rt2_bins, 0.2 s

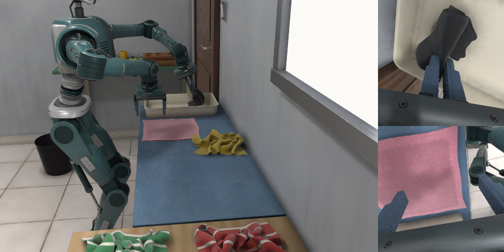R 315 -240 918, 0 26 -96, -100 2 1, 101. L 534 105 919, 34 10 -94, -94 -6 -34, 7. Base. Camera 315 -1718 1428, 10 93 -37, 99 -11 -2

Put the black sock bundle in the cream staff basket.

0 128 128 128 128 128 128 21 109 130 114 124 106 119 237 128 128 128
